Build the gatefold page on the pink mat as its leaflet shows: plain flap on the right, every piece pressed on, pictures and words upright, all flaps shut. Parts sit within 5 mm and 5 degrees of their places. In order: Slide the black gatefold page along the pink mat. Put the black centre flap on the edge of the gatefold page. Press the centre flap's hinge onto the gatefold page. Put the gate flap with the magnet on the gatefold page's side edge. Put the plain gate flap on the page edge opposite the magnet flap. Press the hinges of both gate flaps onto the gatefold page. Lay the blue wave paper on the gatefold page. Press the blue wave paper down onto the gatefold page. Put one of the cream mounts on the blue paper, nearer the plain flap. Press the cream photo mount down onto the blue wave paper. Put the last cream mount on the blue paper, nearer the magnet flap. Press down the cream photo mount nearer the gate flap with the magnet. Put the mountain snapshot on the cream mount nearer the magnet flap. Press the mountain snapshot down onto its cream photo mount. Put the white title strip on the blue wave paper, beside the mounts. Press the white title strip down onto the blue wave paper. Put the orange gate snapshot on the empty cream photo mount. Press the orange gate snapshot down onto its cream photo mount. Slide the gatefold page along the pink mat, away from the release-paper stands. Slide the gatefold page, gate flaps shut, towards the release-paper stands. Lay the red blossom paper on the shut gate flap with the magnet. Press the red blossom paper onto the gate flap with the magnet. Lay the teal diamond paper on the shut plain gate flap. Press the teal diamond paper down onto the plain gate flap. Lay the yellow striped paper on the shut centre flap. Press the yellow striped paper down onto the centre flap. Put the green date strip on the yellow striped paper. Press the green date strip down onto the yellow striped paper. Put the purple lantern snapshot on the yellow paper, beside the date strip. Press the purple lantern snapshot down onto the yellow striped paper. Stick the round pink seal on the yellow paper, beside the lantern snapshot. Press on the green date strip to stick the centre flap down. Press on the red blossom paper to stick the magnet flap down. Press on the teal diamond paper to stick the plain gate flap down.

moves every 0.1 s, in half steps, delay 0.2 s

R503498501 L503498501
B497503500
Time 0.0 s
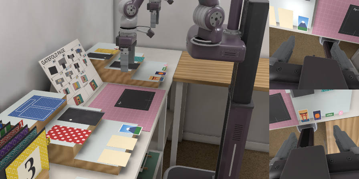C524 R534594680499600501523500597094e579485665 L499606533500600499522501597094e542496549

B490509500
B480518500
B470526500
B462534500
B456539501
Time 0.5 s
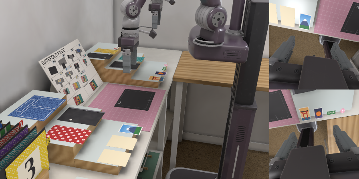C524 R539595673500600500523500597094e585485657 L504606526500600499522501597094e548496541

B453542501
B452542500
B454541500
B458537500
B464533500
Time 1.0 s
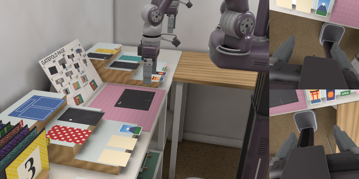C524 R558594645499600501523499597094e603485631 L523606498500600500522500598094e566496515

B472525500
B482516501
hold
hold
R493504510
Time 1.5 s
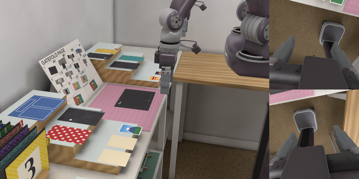C524 R569593630499600501522499597094e613485617 L534605483499600500522500598094e576496501

hold
hold
hold
hold
hold
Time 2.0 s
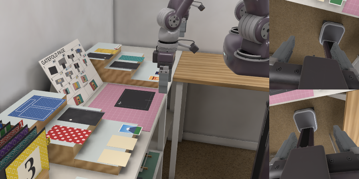C524 R567594631499600501522499597094e613485617 L533606484500600500522501598094e576496501

hold
hold
R503504501 L503504501
R504514498e500516500 L504514498e500516500
R504526498e502528499 L504524498e503528501
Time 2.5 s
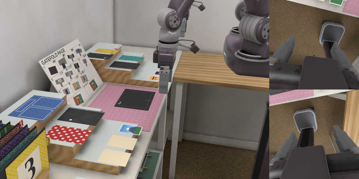C524 R567595632499600501522500597094e612486617 L533606484500600499522501598094e576496501

R503534501e504538498 L504534500e503538501
R503542501e498542501 L503542501e497542499
R503554501e493546503 L503554501e492548497
R503550501e495546502 L503550501e495548498
R503542501e500544500 L503542501e500544500
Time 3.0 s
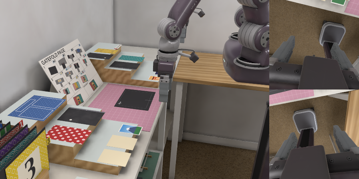C524 R568605631499600501522500597094e611495617 L533617484500600499522501598094e575506501

R504540500e502542499 L503538501e503542501
R504542500e500542500 L503540501e500542500
R503542501e498544501 L503542501e497544499
R500540500e500542500 L503540501e500542500
R502540499e500542500 L502540499e500542500
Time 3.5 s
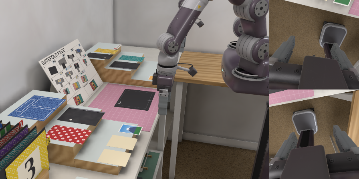C524 R568617631499600501522500597094e611507617 L533628484500600500522501598094e575518501

R503540501e500542500 L502538499e500542500
R503540501e500542500 L503540501e500542500
R503542501e500542500 L503540501e500544500
R503542501e500542500 L503542501e500544500
R503540501e502542499 L503540501e500542500
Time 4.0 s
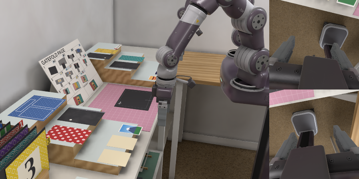C524 R567628631499600501522500597094e611518617 L533639484500600500522501598094e575529501

R503538501e504542498 L503538501e503540501
R503542501e502544499 L503540501e502544499
R502544499e500544500 L502542499e500546500
R502542499e500542500 L502542499e500544500
R503536501e504540498 L503538501e503540501
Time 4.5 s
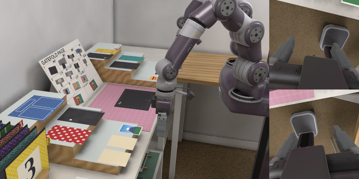C524 R567639631499600501522500597094e611529617 L533650484500600499522501598094e575540501

R503528501e510538498 L503528501e508536503
R503518501e507526497 L503516501e505524502
Re504512498 Le503512501
hold
hold
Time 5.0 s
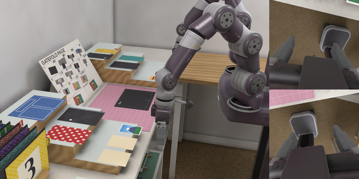C524 R568645631499600501522499597094e613537617 L533657484500600499522501598094e576548501

hold
R489500505501508506460 L500500520500494500460
R475498513502520514460 L498498545501484502460
R459494525504538524460 L493496579501474502460
R447490534506552533460 L490494605503464501469
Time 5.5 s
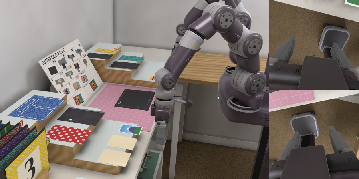C524 R565645632495600501529500596054e612537617 L532657488499600500517501599062e576547503

R443484538503560536500 L488494617503460501500
R443480540499564538500 L486496618505458502500
R444476542496564541500 L486496618505456502500
R446470541494562542500 L487494619505454502500
R447464543491560543500 L486494622505454502500
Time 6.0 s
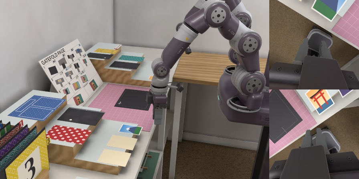C524 R550641642468594512571516569014e613537618 L528656517498600501481499598031e576547517

R450462544487558545500 L486494622505454502500
R451458543485556546500 L487494619505454502500
R458456543483554547500 L487494615505456502500
R471464533486540537500 L490496587505466502500
R482474519490524526500 L495498557503478503500
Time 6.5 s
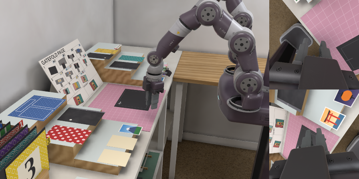C524 R537632654443579525582552523014e615538619 L524655548496600502444496582031e574549531

R490480511493516518500 L495496539503484503500
R490480511492514517500 L496496535503486501500
R490482513494516516500 L494498536503486501500
R489482516494518516500 L495498537503486501500
R489478516493518518500e497498503 L495498544503484501500
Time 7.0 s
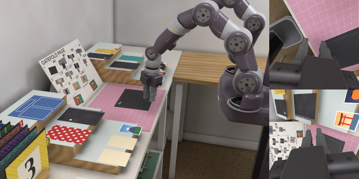C524 R533626658435569530574568504014e621546616 L522655561494600503431494572031e573551537

R488474516490516522500e497492503 L496496550503480501500e498508514
R487470515487516525500e496490506 L496496554503480501500e497514528
R487472515485518526500 L495498557501480502500e494514531
R487476506486510522500 L491496574501474502500
R486484489487496515500 L489496594503464501500
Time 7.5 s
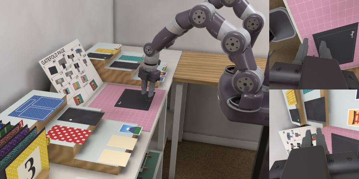C524 R529620662427559534558580486014e621544617 L521654574493600503419493559031e572554544

R489496474489482505500 L486496611505460502500
R495504469493478499500 L485494616503460503500
R500506476497482497500 L489494599503466503500
R501502487 L492496571503474503500
R501500493 L496498541503484503500
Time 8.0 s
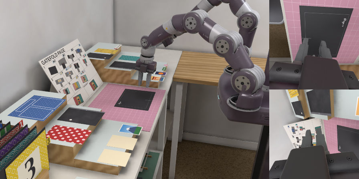C524 R526619658422558521556581485014e618540620 L517653601491600501405491529031e569565559

L499498513
hold
hold
hold
hold
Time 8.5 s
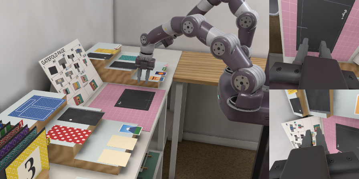C524 R526620657421558520557581486014e617540620 L516653606490599502403489522031e569568562

hold
R505496496 L503496497
hold
R503496497
L501498497
hold
R497498499 L499508498501500497500
R480500504500500504500 L495540498499500494500
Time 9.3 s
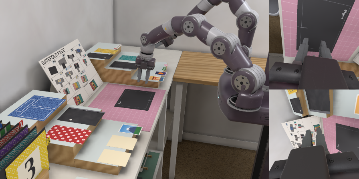C524 R527619657421558520557581486014e618540620 L516653606490599502403489522031e569568562

R464504512501500506500 L490568498498500490500
R456506515501500508500 L490566498498500490500
R458504514504500509500 L494548496499498494500
R464502514504500509500 L498536496500498496500
R464502512501500508500 L500534496
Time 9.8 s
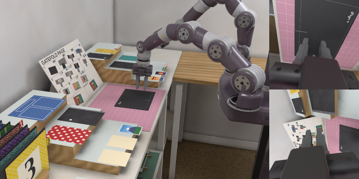C524 R519621660419555520553583486014e611544623 L514665606497600501402497522031e563578565

R462504512501502508500 L497536497501500497500
R453506517502502510500 L496534500501500497500
R435506522504502514500 L499528498499500498500
R423508528505500515500 L501522497
R410512533506500519500 L500518500500500500500
